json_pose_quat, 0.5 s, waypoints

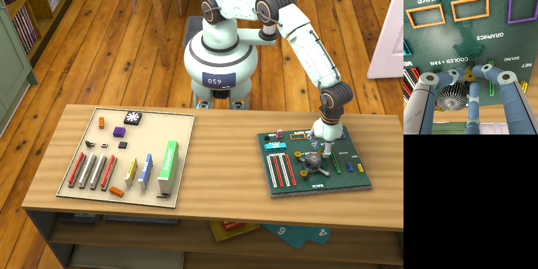R 517 386 64, 0 1 -100, 48 88 1, 23, tips 0 -20 146, 18 2 145, -13 16 146. Base. Camera 1473 85 1176, -67 -9 -74, -8 100 -4
{"arm": {"position": [0.517, 0.386, 0.064], "rotation": [0.000, -0.247, -0.969, -0.003], "gripper": 0.023, "thumb": [0.000, -0.020, 0.146], "index": [0.018, 0.002, 0.145], "middle": [-0.013, 0.016, 0.146]}, "base": [0.000, 0.000, 0.000]}

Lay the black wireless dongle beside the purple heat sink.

{"arm": {"position": [0.517, 0.345, 0.140], "rotation": [0.000, -0.243, -0.970, -0.003], "gripper": 0.035, "thumb": [0.000, -0.026, 0.147], "index": [0.023, 0.013, 0.147], "middle": [-0.022, 0.013, 0.146]}}
